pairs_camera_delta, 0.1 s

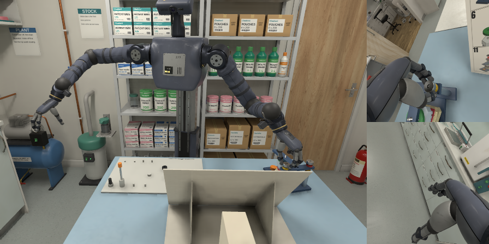R -681 19 1108, -1 93 36, -70 25 -67, 96, tips 15 -12 123, 21 106 124, 4 106 125, -13 107 122, -28 104 102. L 417 169 881, -1 93 38, -69 -28 67, 19, tips 16 -29 124, 24 -63 125, 6 -64 125, -10 -41 58, -21 -40 52. Base. Camera 615, 1 -93 -37

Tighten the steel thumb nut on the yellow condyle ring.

R: position x=+1 y=+0 z=-1 rotation rx=+0.0 ry=+0.0 rz=+0.1 thumb thumb_x=+0 thumb_y=+0 thumb_z=+0 | L: position x=+1 y=+0 z=+0 rotation rx=-0.4 ry=+25.3 rz=+10.7 grip=-15 thumb thumb_x=+1 thumb_y=-17 thumb_z=-6 index index_x=-1 index_y=+7 index_z=-3 middle middle_x=+0 middle_y=+7 middle_z=-3 ring ring_x=+0 ring_y=-1 ring_z=-2 little little_x=+0 little_y=-1 little_z=-1 | base forward=+0 left=+0 turn_left=+0.0
